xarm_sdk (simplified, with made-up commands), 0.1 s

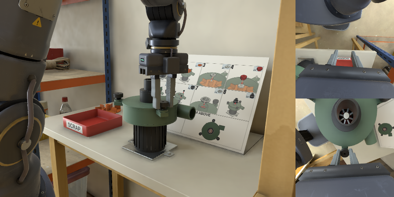R 429 -197 162, 0 0 -100, 94 -35 0, 27. L 255 162 180, 0 0 -100, 0 100 0, 42. Base. Camera -8 -564 304, 70 68 -23, 69 -72 0
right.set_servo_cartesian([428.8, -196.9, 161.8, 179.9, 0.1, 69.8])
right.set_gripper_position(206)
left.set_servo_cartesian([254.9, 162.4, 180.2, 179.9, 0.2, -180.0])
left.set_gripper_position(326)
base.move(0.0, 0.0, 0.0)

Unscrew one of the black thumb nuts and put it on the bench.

right.set_servo_cartesian([428.4, -196.8, 162.0, 180.0, 0.1, 97.7])
right.set_gripper_position(0)
left.set_servo_cartesian([254.7, 162.4, 180.3, 179.9, 0.2, -180.0])
